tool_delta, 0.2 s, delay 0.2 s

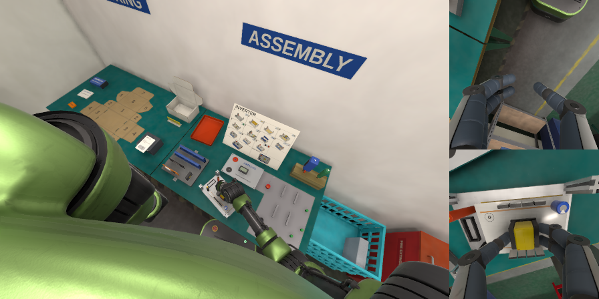R -3 955 233, 1 100 -2, 69 -2 -72, 39, tips 0 -28 145, 12 28 146, -12 28 147. L -556 866 249, 0 100 0, -14 0 -99, 29, tips 0 24 145, 12 -22 146, -12 -22 146. Base. Camera 1015, 0 87 49, 100 0 0

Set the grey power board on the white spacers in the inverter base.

R500500510500500500485t500528488i500475492m500475492 L500500500500500500501t500500500i500500500m500500500 B500500500
